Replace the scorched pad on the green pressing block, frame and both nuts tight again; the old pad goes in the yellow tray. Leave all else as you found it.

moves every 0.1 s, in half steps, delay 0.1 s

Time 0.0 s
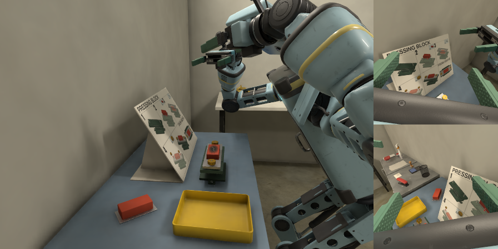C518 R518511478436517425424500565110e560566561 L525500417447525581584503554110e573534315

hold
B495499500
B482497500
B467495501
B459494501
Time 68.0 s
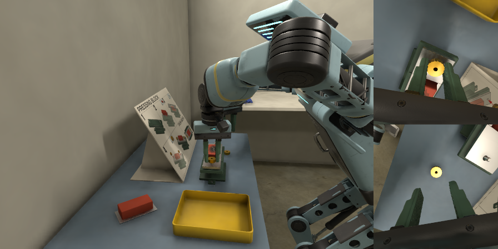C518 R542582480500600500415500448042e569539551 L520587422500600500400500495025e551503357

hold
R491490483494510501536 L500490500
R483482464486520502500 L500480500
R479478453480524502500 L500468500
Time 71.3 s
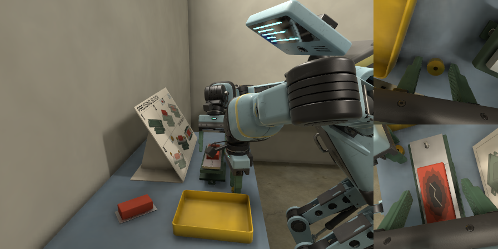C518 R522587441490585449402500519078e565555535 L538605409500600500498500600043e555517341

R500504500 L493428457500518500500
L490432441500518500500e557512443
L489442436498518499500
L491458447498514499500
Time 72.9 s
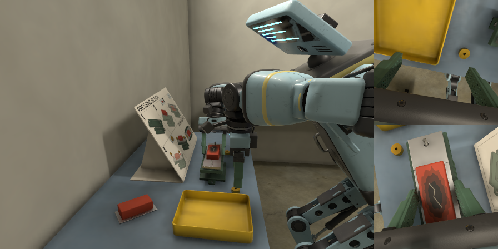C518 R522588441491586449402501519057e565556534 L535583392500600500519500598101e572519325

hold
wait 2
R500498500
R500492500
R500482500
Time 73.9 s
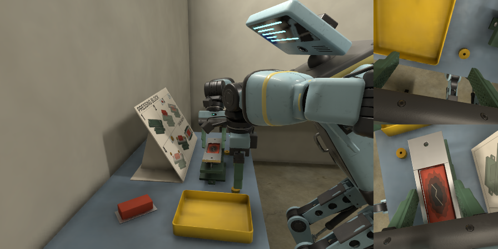C518 R522581441491586449402501519057e564553534 L534583392500600500519500598110e572519325

R507454526
R514462554 L499498504
R520480579 L496490522501500506500
R525494591 L490478543501500511500
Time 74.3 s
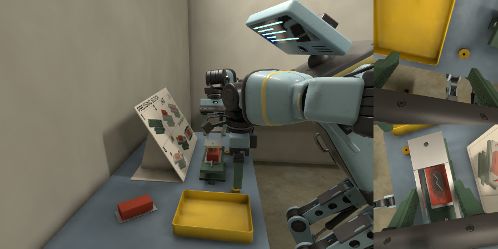C518 R524572449490586449402500519057e565548539 L534583393499600500518500598110e572519325

R527500595 L484468566504500518500
R528500598 L479466582504500524500
R528500598500500500500 L477472591503500525500e456450562
R526500597 L476480596504500524500e454456568
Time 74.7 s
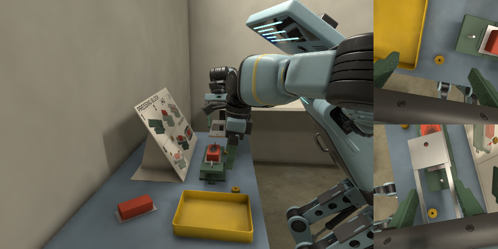C518 R530572471490586449402500519057e573550557 L530576408484599503518500598110e566510333

R526500594 L476490596506500525500e457460575
R525502588 L476496596506500525500e457464581
R520500572 L476502593506500525500e458474584
R513500551 L479506585506500522500e455500577
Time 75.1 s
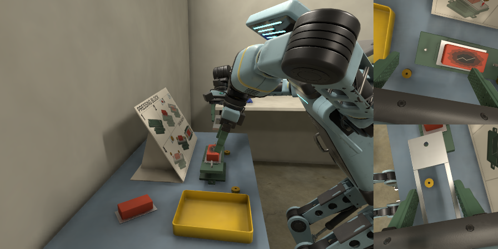C518 R536572489490586449402500519057e585552573 L526574427469595505518500598110e556501351

R507500526 L484506566504500518500e458522554
R502500507 L488504544503500512500e469526534
L493502522e485514516
Le495506503
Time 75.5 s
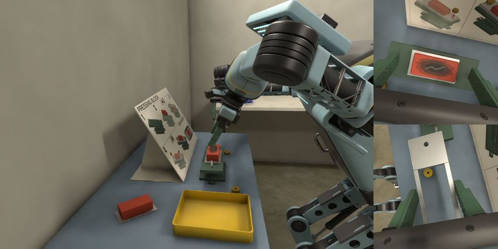C518 R538572496490586449402500519057e590552578 L522575442456589508518500598110e547503364

hold
hold
hold
hold
L500516500e491518498
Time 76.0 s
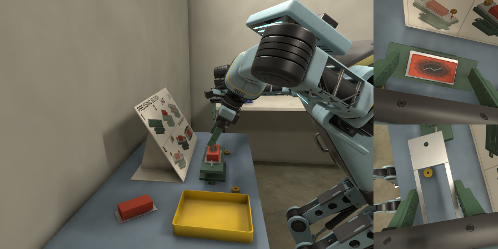C518 R538572496490586449402500519057e590552578 L522575443456589508518500598110e547504364

L500534500e481538498
L500546500e480540502
L500548500e485530506
L500540500e488528503
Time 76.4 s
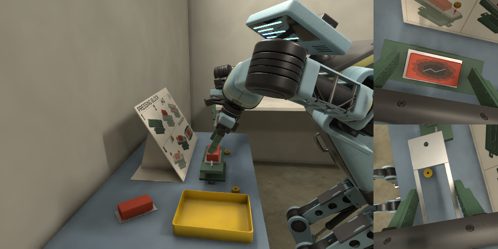C518 R537572496490586449402500519057e590552578 L522583442456589508518500598110e544510364

L500526500e490526500
L501514498
hold
hold
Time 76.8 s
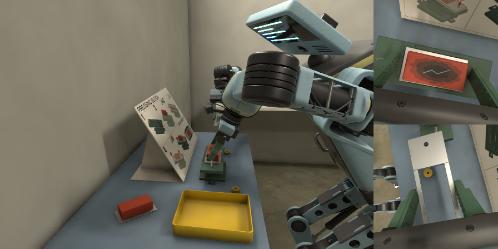C518 R538572496490586449402500519057e590552578 L522588442456589508518500598110e542515365

hold
L500500500499500502472
hold
hold
hold
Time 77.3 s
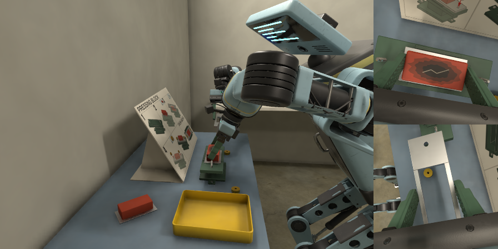C518 R538572496490586449402500519057e590552578 L522588442455589508518500598091e541515365

hold
L498500499500500500491
L498494499
L500486500
L500468500
L500448500
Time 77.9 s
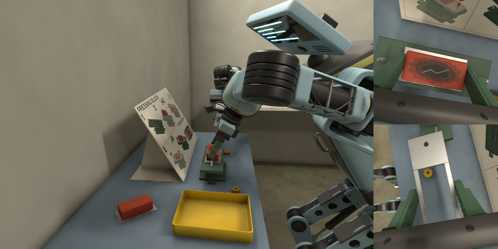C518 R537572496490586449402500519057e590552578 L522587442455589508518500598090e542514365

L501440493501506498500
L500446480500516497500
L496464454498524496500e533508429
L491488424498528496500e545532400
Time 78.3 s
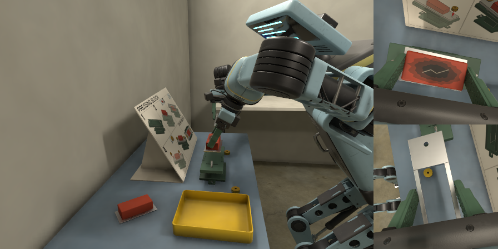C518 R538572496490586449402500519057e590552578 L522577441456589510522500598090e546509360

L490504406500530497500e558546393
L491508401498532499500e569552392
L489510403498532499500
L489510403500530497500
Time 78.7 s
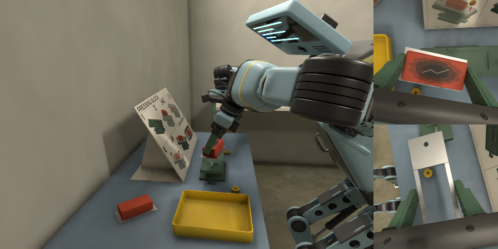C518 R538572495490586449402500519057e590552578 L520575422462591519546500589090e559518337

L489508403498530499500
L489508403500530500500
L491512404500532500500
L491514404502532501500
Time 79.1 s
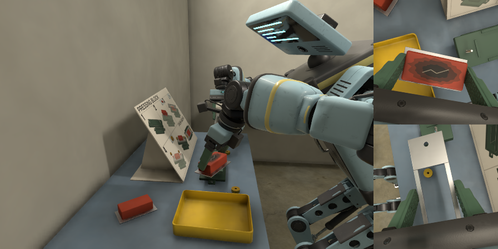C518 R538572496490586449402500519057e590552578 L517578400469591527565499576090e576530320

L491526417502532504500
L492546438502532504500
L496552464500528503500
L498548486500520503500
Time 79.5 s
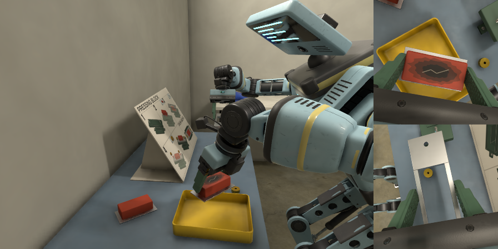C518 R538572495490586449402500519057e590552578 L515584382475590536581500558090e589540314

L501532498500512503500
L502512501
hold
L500498500
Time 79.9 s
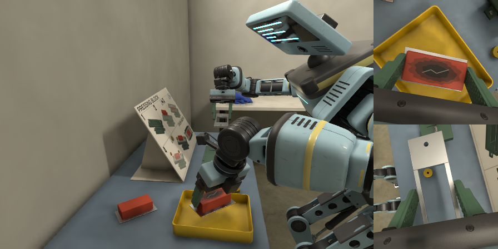C518 R538572496490586449402500519057e590552578 L515592381477589539587501549090e590541314

hold
L502508501
L503524502501500498500
L503536502
L502540501
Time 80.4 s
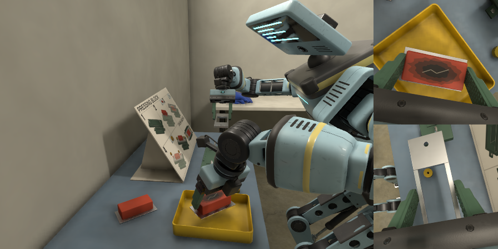C518 R538572496490586449402500519057e590552578 L515594381478589539587500549090e590541314

L500534500
L500524500
L501514498
L500504500
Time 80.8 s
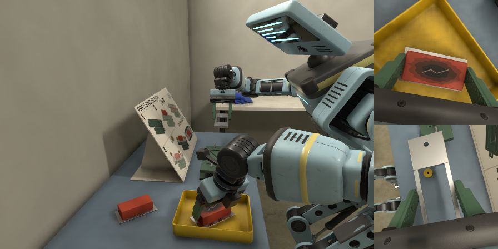C518 R538572496490586449402500519057e590552578 L515602381478589540587500549090e589542314

hold
hold
L500498500500500500500
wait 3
L500500500500500500511
hold
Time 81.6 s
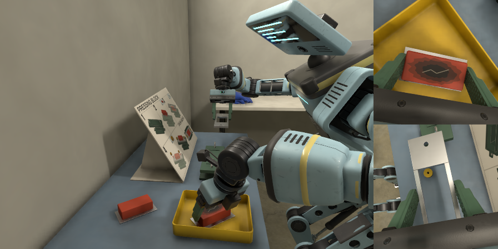C518 R538572496490586449402500519057e590552578 L515602381477589540587500549090e589542314

hold
hold
L500496500
L500484500
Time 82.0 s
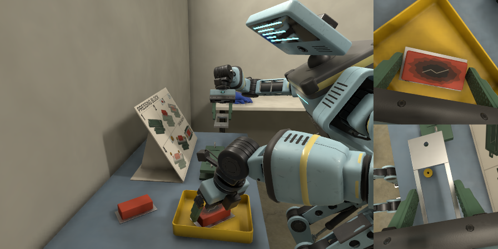C518 R538572496490586449402500519057e590552578 L515602381477589540587500549101e589542314

L502468501
L503448500
L492436501
L465440506
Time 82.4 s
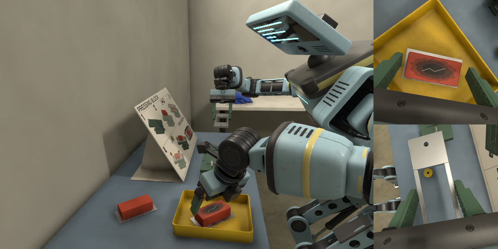C518 R538572496490586449402500519057e590552578 L516595381477589540587500549101e590542314

L439456510503500500500
L416478516504500501500
L405496517503498502500
L401504516e427468545
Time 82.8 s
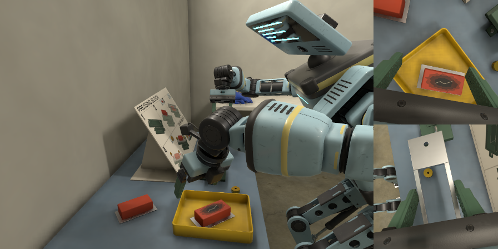C518 R538572496490586449402500519057e590552578 L503586383477588541587499549101e580534318

L402504515503498502500
L404506516
L404504516502498504500
L404504516502498504500
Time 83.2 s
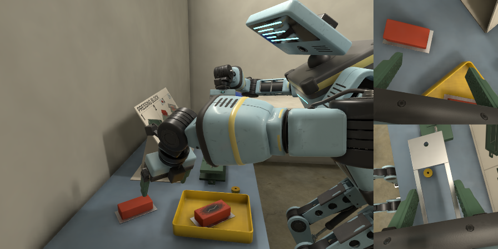C518 R538572496490586449402500519057e590552578 L484586386476587542586499550101e563528330

L413504514503498502500
L433504511
L454502507
L478502503500500503500
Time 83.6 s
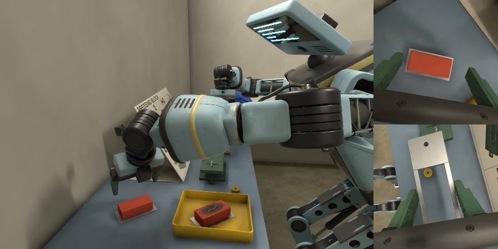C518 R537572496490586449402500519057e590552578 L463587390475586544586499551101e550528344

L496502499
hold
hold
L504522501500500500510
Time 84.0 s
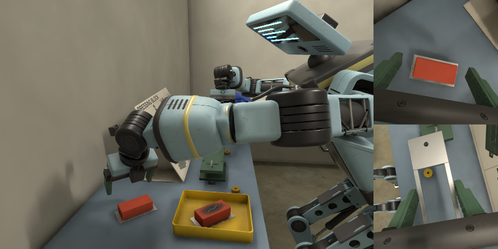C518 R538572496490586449402500519057e590552578 L460588390474586544586500551101e548529346

L509544502e501522493
Re498504499 L509558502e498528496
L504562501498502499500e495528503
L502550501
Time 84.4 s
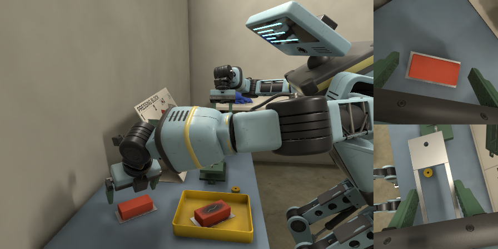C518 R538572496490586449402500519057e590553578 L462596391474586544586500551110e548532345

L502538501
L500518500
hold
hold
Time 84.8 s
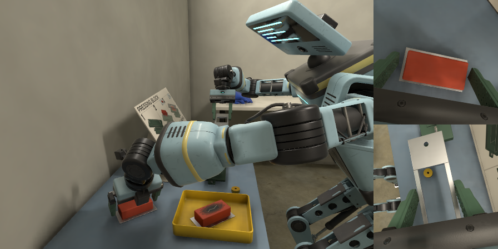C518 R538572496490586449402500519057e590553578 L462604391475586544586500550110e547536346

L500498500500500500472
hold
hold
hold
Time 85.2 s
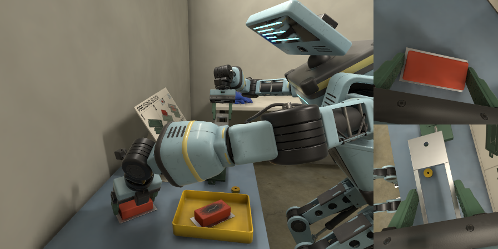C518 R538572496490586449402500519057e590553578 L462604391475586544586500550090e547536346

L500496500
L500474500502498501491
L503448502
L516428512498490499500
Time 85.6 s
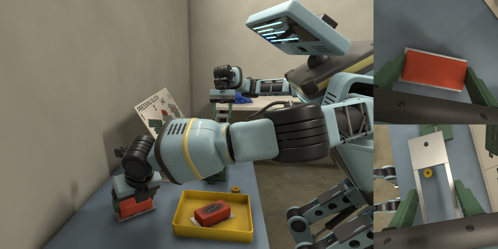C518 R537572496490586449402500519057e590553578 L462600391474586544586500551090e547535345

L532418525497482498500
L540416534497476498500e531446476
L548426540498472496500
L557446550498472496500
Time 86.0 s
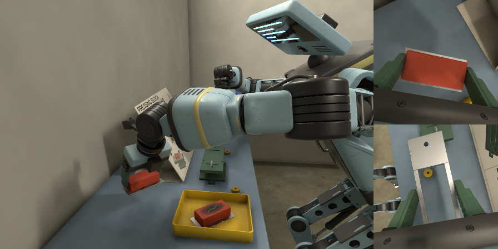C518 R538572496490586449402500519057e590553578 L467585396470587539579500561090e552524341

L567464557497472498500
L572482561498472499500
L574494565500472500500e508466509
L574498565501472498500e502466517
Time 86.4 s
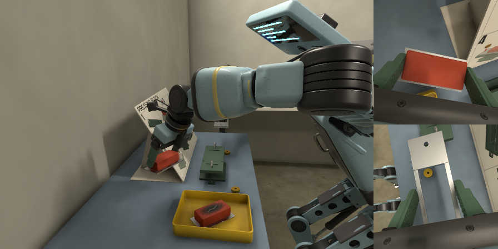C518 R538572496490586449402500519057e590553578 L484577409463588529562500578090e557513340

L574498565501472498500e496462528
L574498565500472500500e492460537
L575498563502472501500e488462544
L574498565503472502500e485462555
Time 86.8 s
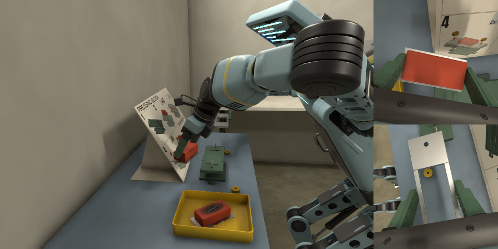C518 R538572496490586449402500519057e590553577 L500577424457588520544501590090e557505346

L574498565502474501500e477474558
L574498565502474501500e466500557
L570504560502474504500e457520555
L551522542502482504500e456540544
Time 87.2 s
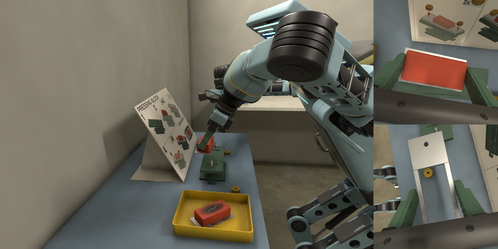C518 R538572496490586449402500519057e590553578 L517576438452587512525501597090e552500358

L527540524503490502500e460556525
L510546510e470560509
L503540502e479554501
L500520500
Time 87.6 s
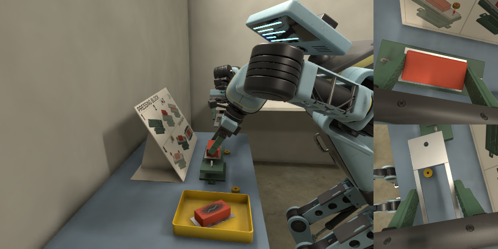C518 R537572496490586449402500519057e590553578 L522584443450586510518500598090e543511365

L500504500
hold
hold
L499500502503500505500
L498500503507500511500
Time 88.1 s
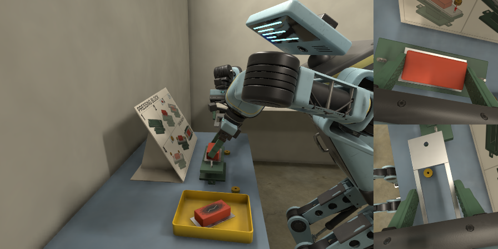C518 R538572496490586449402500519057e590553578 L522586443450586510519500598090e542515365

hold
L503502500
L504502495
L506502492
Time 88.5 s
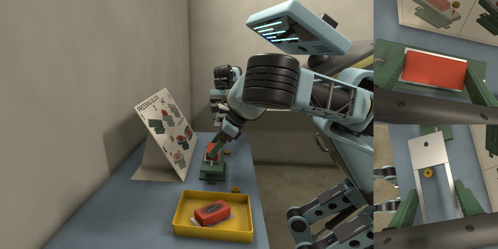C518 R538572496490586449402500519057e590553578 L522587443446583512519497598090e541516364

L504502495497500495500
L500506500495500491500
L499506502495500493500
L498504503
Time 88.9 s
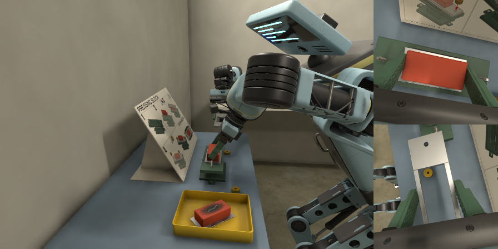C518 R538572496490586449402500519057e590553578 L522588442449586510519499598090e541515364

hold
hold
L500498500500500500500
hold
hold
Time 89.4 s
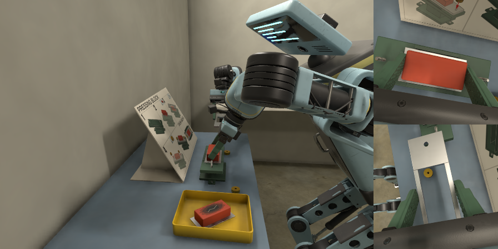C518 R538572496490586449402500519057e590553578 L522588443451586509519500598090e541515365

hold
L500500500500500500512
hold
hold
hold
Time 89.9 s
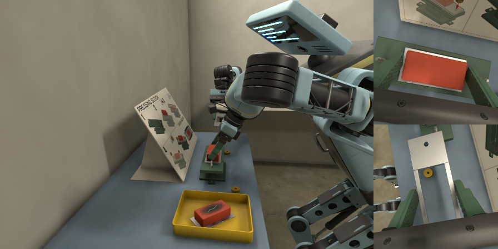C518 R538572496490586449402500519057e590553578 L522588443451586509518500598102e541515365

hold
L500492500
L499480502
L499462502
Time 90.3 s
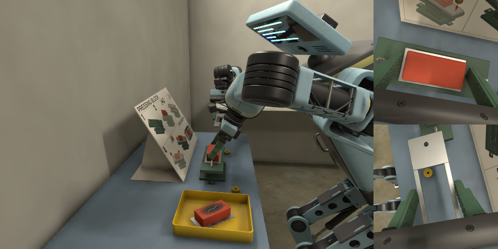C518 R538572496490586449402500519057e590553578 L522587443450586509519500598102e542515365

L500448500
L502454497505490497500
L505470494510478490500
L510482480516464482500
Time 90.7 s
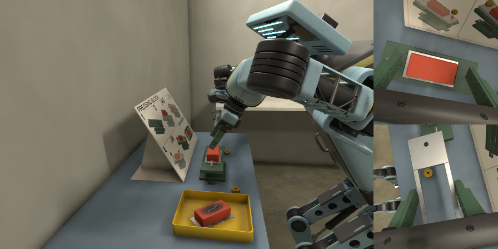C518 R538572496490586449402500519057e590553578 L522578443451587509516498599102e544510363

R498500499 L518490461521448476500e514512460
R494498478 L525498446522438472500e519516446
R489500453 L529504437522434469500e526518441
R480500431 L529508434518432471500e527520443
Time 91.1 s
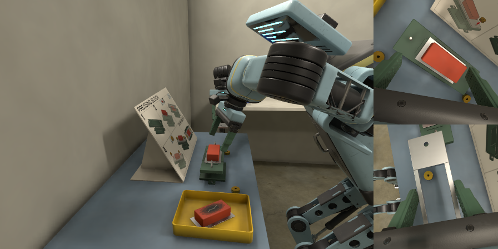C518 R537572494490586449402500519057e589553576 L526575435464593506477484596102e547511355

R475500415 L529512434515430471500e528522448
R475500409 L529518437509430472500e527522450
R476500408 L530522439507432472500
R476500408 L525526448504436475500
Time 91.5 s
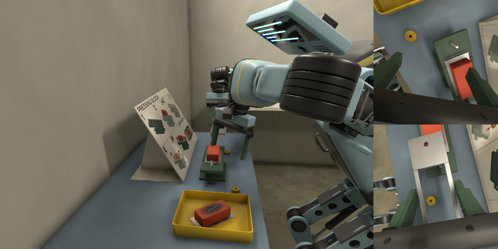C518 R531572474491586449402500519057e577552564 L533579419485599502423487563102e554516343

R475500409 L519528456502444481500
R473500408 L515524468500460484500
R475502409 L510516480499474489500
R479510420 L506508489499486494500
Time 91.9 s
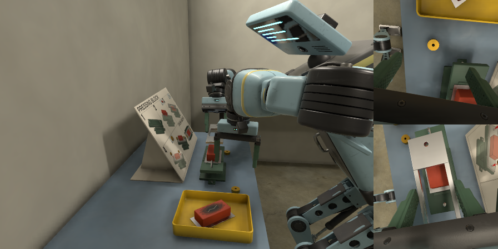C518 R525573453491586449402501519057e568550546 L537584410499600500405499530102e558520337

R482520435
R488528463 L500500500
R497530488
R500522500
